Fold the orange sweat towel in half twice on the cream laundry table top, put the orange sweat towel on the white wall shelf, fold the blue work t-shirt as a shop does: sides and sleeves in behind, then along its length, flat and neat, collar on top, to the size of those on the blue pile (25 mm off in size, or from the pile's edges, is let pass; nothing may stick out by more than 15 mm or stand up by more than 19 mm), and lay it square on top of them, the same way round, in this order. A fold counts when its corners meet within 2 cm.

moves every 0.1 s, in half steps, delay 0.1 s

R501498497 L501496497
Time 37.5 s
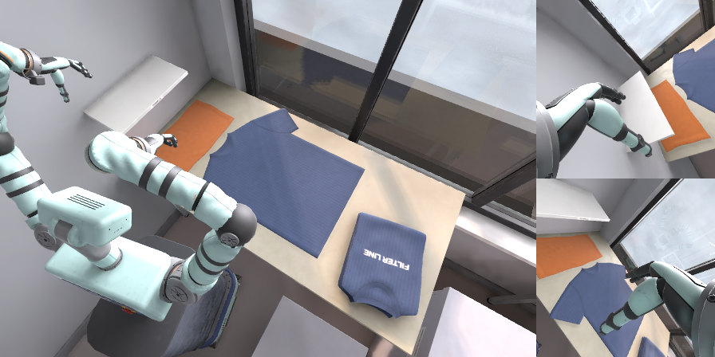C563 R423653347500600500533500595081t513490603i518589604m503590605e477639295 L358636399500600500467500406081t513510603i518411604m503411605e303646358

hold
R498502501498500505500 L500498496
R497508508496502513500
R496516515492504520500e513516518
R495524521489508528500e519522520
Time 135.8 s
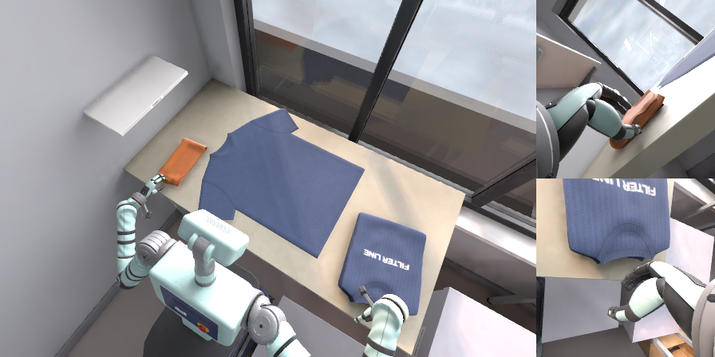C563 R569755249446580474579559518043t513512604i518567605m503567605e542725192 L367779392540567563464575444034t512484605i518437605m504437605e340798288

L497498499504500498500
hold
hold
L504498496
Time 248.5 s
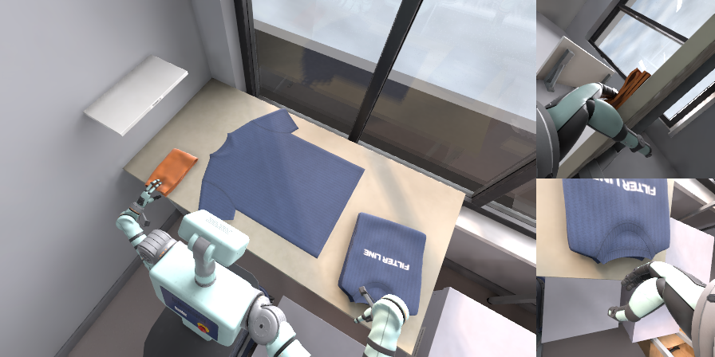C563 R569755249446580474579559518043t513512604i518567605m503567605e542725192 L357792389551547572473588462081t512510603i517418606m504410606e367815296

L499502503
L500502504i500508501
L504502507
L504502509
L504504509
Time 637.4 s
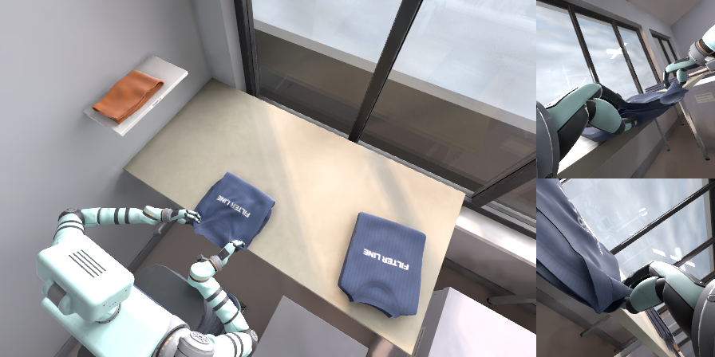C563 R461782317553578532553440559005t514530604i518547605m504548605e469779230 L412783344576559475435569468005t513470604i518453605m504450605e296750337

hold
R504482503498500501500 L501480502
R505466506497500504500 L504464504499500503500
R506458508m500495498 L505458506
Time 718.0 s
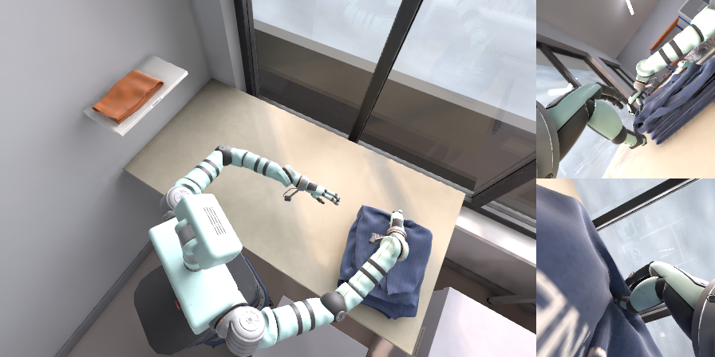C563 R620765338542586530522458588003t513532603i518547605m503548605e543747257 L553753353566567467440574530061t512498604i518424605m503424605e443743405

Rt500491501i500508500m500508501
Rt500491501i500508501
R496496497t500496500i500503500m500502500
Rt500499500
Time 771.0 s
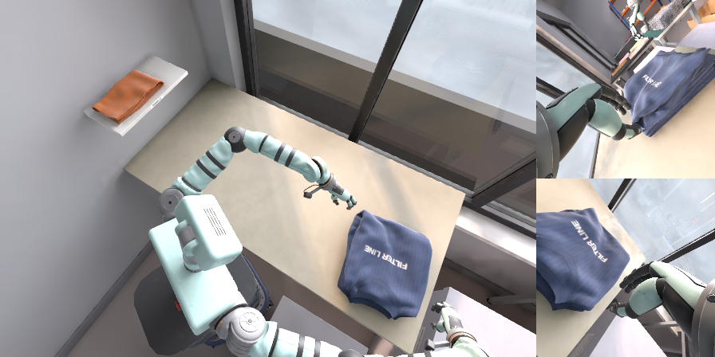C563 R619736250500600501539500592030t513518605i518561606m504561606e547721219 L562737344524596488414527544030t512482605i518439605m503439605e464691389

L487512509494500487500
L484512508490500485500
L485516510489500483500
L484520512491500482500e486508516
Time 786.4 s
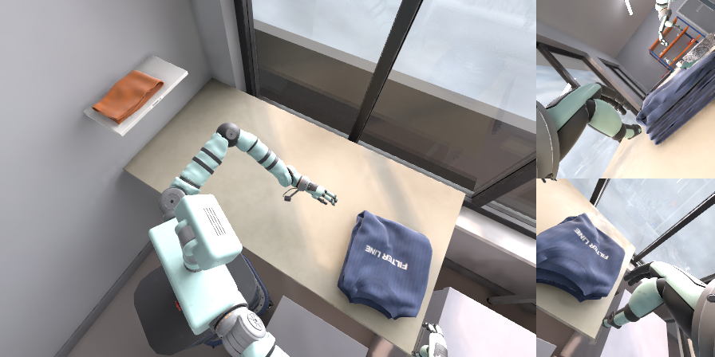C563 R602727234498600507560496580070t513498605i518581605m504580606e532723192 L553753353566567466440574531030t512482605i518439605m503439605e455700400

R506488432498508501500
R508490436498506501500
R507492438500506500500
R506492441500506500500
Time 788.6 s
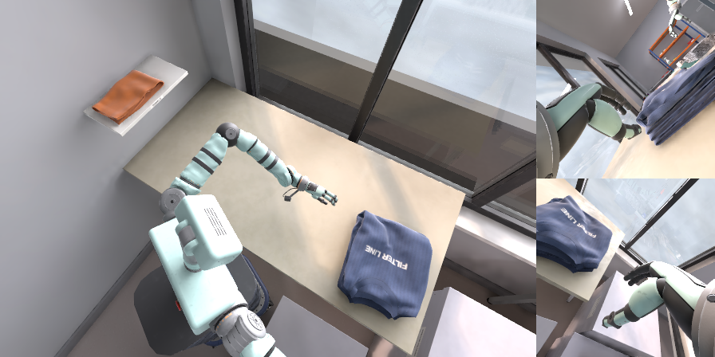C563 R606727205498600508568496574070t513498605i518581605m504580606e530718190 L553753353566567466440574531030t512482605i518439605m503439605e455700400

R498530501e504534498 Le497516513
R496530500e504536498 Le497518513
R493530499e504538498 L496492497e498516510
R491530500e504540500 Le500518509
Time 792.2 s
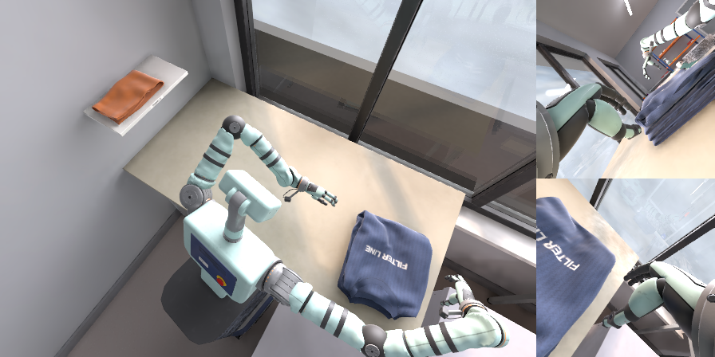C563 R638743271496600508546495589070t513498605i518581605m504580606e568736233 L553753352566567466440574531030t512482605i518439605m503439605e459702410

L496496475500506500500 B506499510
L496496479 B505500508
L496496487 B503500505
hold
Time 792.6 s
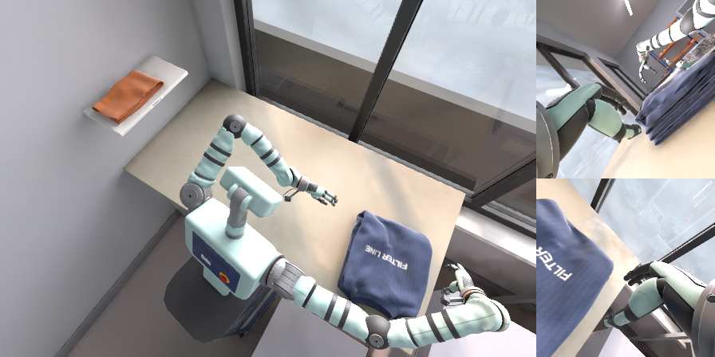C563 R640743278496600507543495590070t513498605i518581605m504580606e572736240 L553753352566567466440574531030t512482605i518439605m503439605e460701410

hold
hold
hold
hold
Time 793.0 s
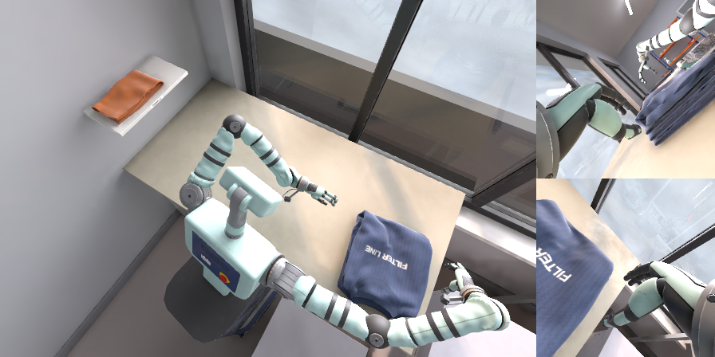C563 R640742279496600508543495590070t513498605i518581605m504580606e573736240 L553753352566567466440574531030t512482605i518439605m503439605e460701410

hold
hold
R503504505t500499500i500501501m500502500
R510510511499500503500t500493499i500505500m500507499
R512514514497500504500t500492499i500508499m500509500
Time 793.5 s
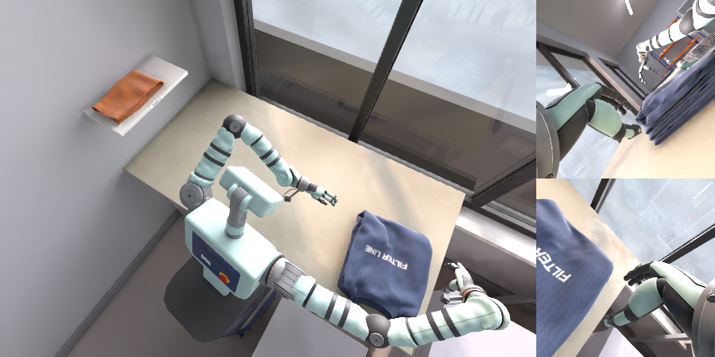C563 R641743279496600507543495590071t513498605i518581605m504581606e573736241 L553753352566567466440574531030t512482605i518439605m503439605e460701410

R512516514
R512516514498500501500m500503500
R511518513499500503500
R508520512499500503500
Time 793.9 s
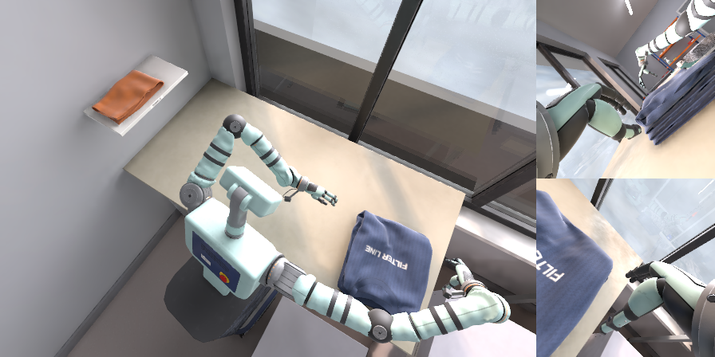C563 R645748283493600505543498590081t512490603i518589604m504590606e575733246 L553753352566567466440574531030t512482605i518439605m503439605e460701410

R507524510496500502500
R503526505
R499526503500500500500
R497528504
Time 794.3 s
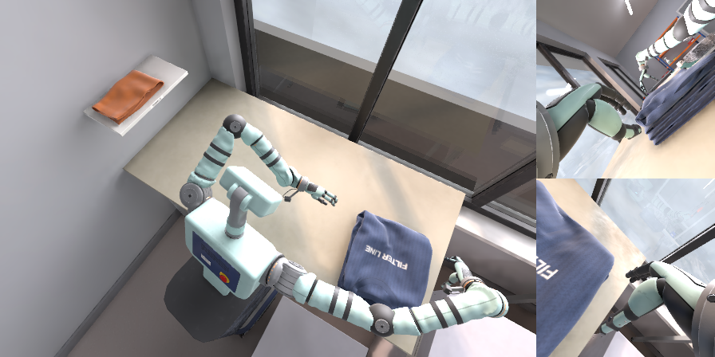C563 R647753285491600504543501590081t512490603i518589604m504590605e577735248 L553753352566567466440574531030t512482605i518439605m503439605e460701410

R497530504500500500500
R496532502
R496532502
R496530500
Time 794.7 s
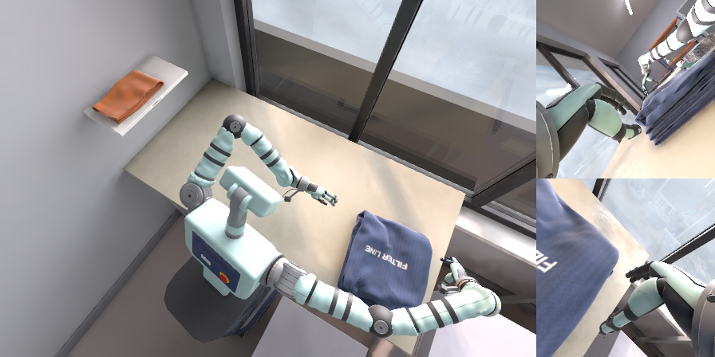C563 R648761286491599504543501590081t512490603i518589604m504590605e577739247 L553753352566567466440574531030t512482605i518439605m503439605e460701410

R496530500
R494528501
R494526501
R491526500
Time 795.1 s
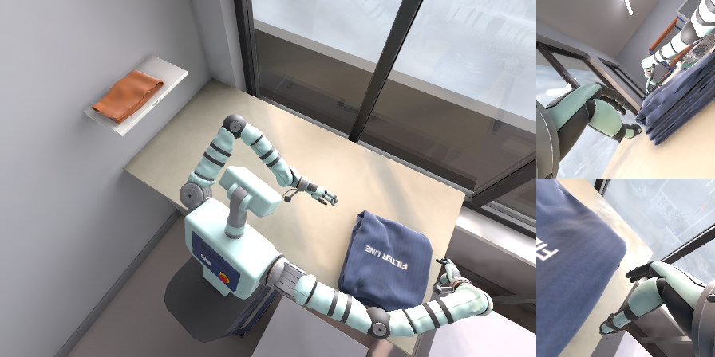C563 R648768286491599504543500590081t512490603i518589604m504590605e576744245 L553753352566567466440574531030t512482605i518439605m503439605e460701410

R489524501
R489520501
R491516500
R491510500
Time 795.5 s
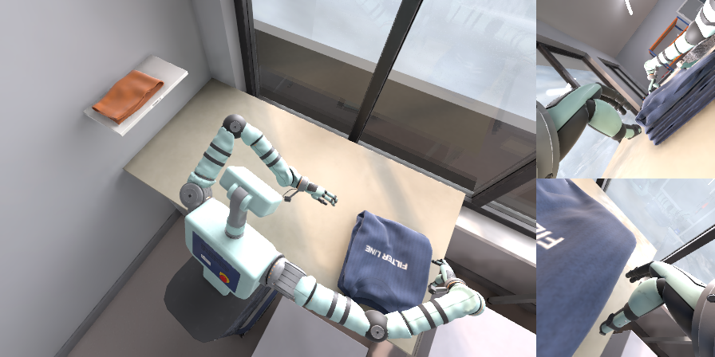C563 R647774286491599504543500590081t512490603i518589604m504590605e575747243 L553753352566567466440574531030t512482605i518439605m503439605e460701410

hold
hold
hold
R495494503
R491492504501498502500
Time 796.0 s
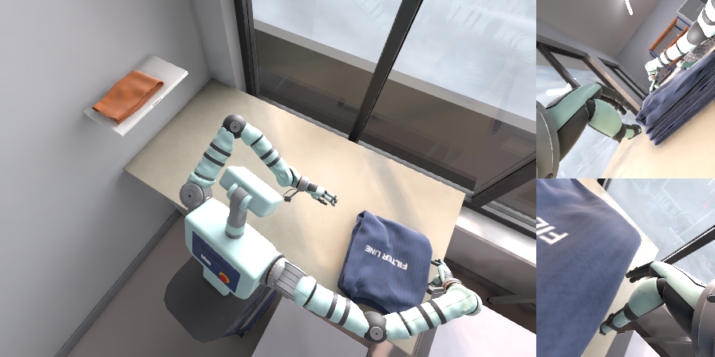C563 R646776286491599504543500590081t512490603i518589604m504590605e574749243 L553753352566567466440574531030t512482605i518439605m503439605e460701410

R488492504
R487492504500500500500
R486490503
R487488502
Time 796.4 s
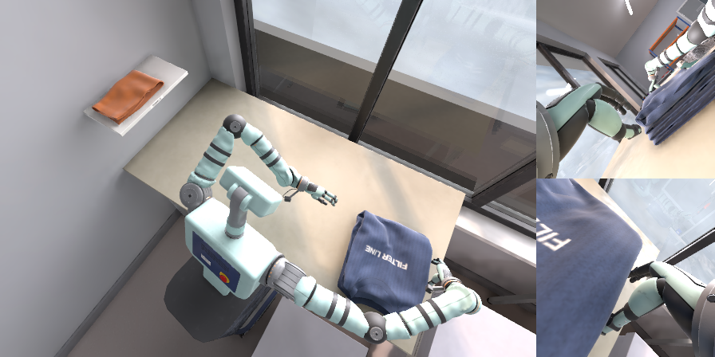C563 R645775287490599504542501591081t512490603i518589604m504590605e574748242 L553753352566567466440574531030t512482605i518439605m503439605e460701410

R490486503
R489486501
R487486502
R488486504
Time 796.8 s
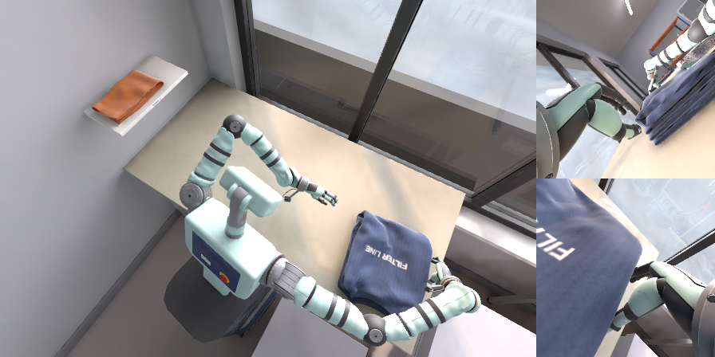C563 R643773288490599504542501591081t512490603i518589604m504590605e573747241 L553753352566567466440574531030t512482605i518439605m503439605e460701410

R489488501
R489488501
R488488504
R488490504
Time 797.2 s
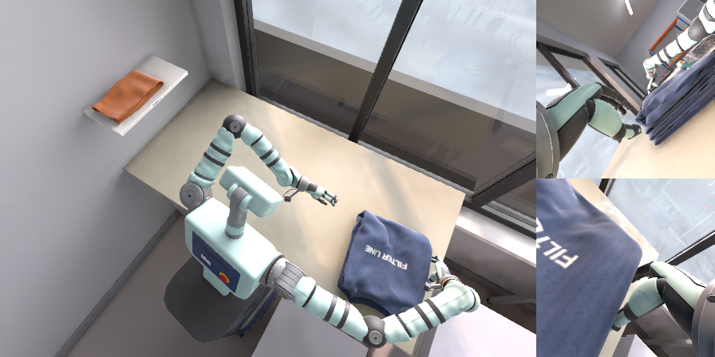C563 R642771289490599504542501591081t512490603i518589604m504590605e573747239 L553753352566567466440574531030t512482605i518439605m503439605e460701410

R487492502
R486492503
R486492503
R487492502
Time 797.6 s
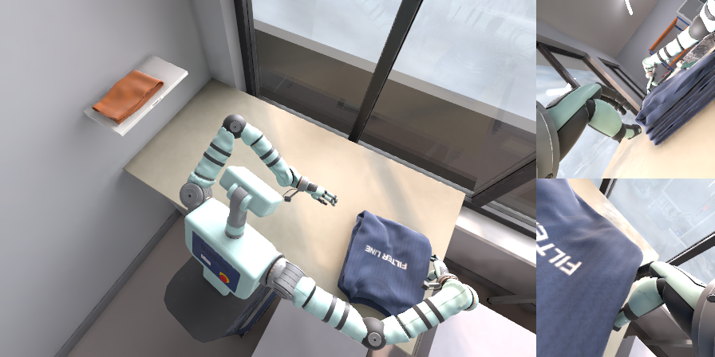C563 R640770289490599504542501591081t512490603i518589604m504590605e572746238 L553753352566567466440574531030t512482605i518439605m503439605e460701410

R487492502
R486494503
R487494504
R488496504
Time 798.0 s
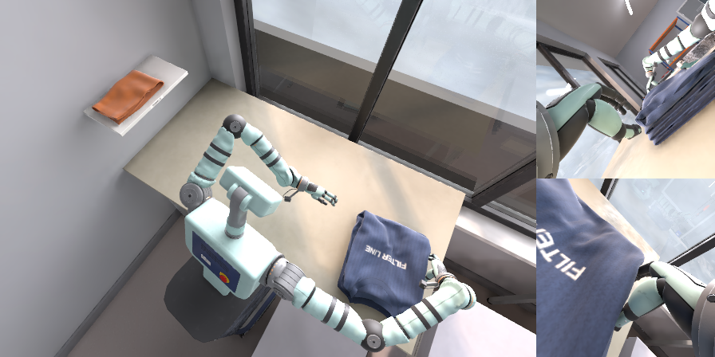C563 R638769290490599504542501591081t512490603i518589604m504590605e571747237 L553753352566567466440574531030t512482605i518439605m503439605e460701410

hold
hold
hold
R504494496
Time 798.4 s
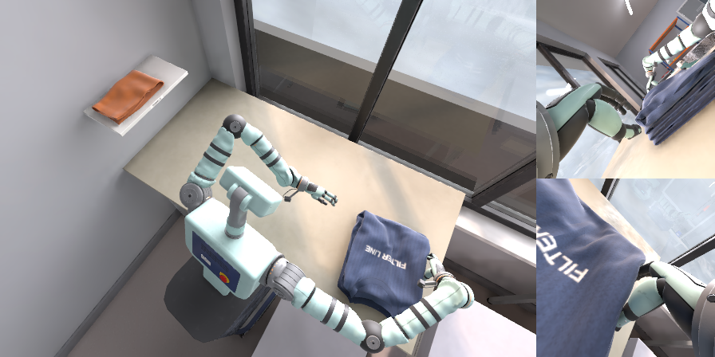C563 R637769291490599504542501591081t512490603i518589604m504590605e571747236 L553753352566567466440574531030t512482605i518439605m503439605e460701410

R515494490
R519494488
R520492490
R515490490
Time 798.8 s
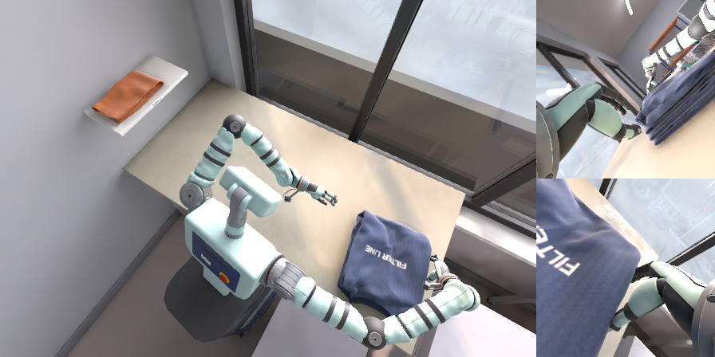C563 R641769289489599504542501591081t512490603i518589604m504590605e572746239 L553753352566567466440574531030t512482605i518439605m503439605e460701410

R511486490499502498500
R509478491
R507472492
R505466493
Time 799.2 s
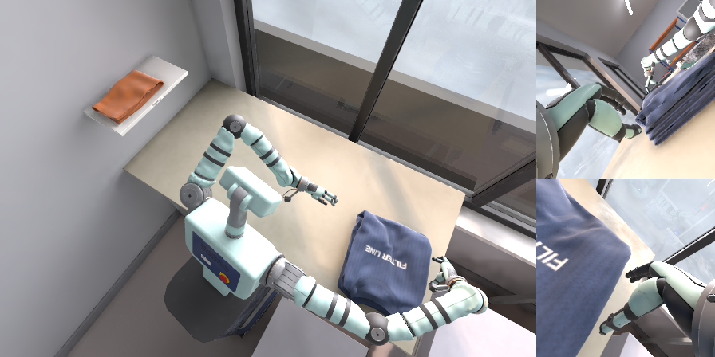C563 R644766287490599504543501590081t512490603i518589604m504590605e574743242 L553753352566567466440574531030t512482605i518439605m503439605e460701410

R504462496
R503462496499500498500
R502464495
R501466493499500494500
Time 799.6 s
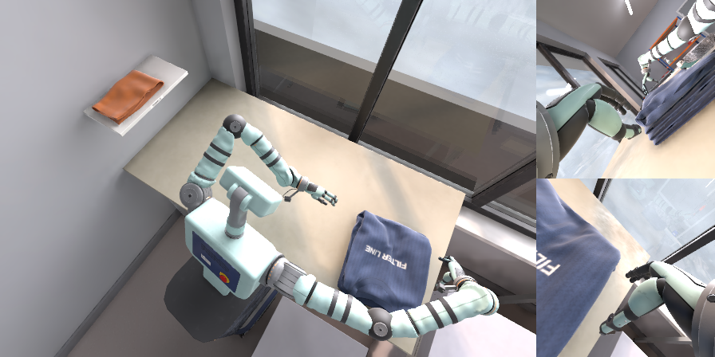C563 R646759286490599504543501590081t512490603i518589604m504590605e576738245 L553753352566567466440574531030t512482605i518439605m503439605e460701410

R499466494498500492500
R497468495496500493500
R496468493497500495500
R496470493497500495500
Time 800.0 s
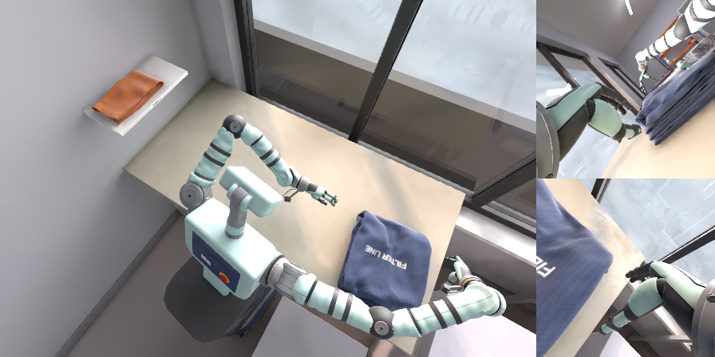C563 R648752285495600502543500590081t512490603i518589604m504590605e576734246 L553753352566567466440574531030t512482605i518439605m503439605e460701410

R495472494497500495500
R495474494497500495500
R495476494499500494500
R494484496
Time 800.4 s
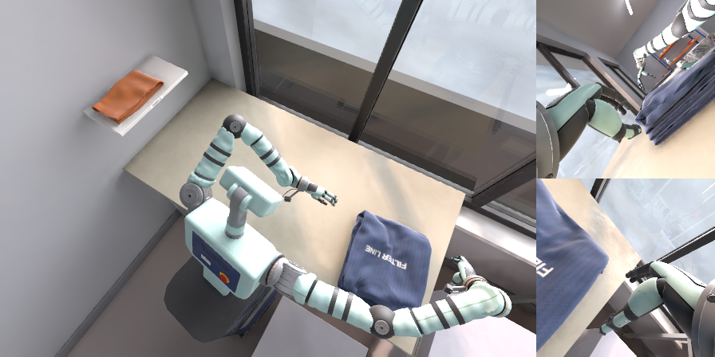C563 R648746284499600500543500590081t512490603i518589604m504590605e576731247 L553753352566567466440574531030t512482605i518439605m503439605e460701410

hold
hold
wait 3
R493498499
hold
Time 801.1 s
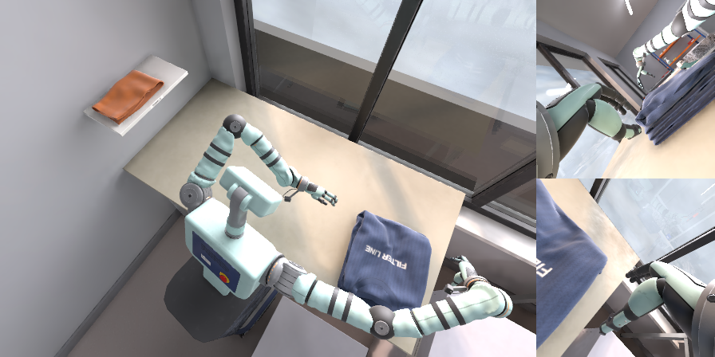C563 R648745283500600500543500590081t512490603i518589604m504590605e575731246 L553753352566567466440574531030t512482605i518439605m503439605e460701410

R493498499
hold
hold
R487500502
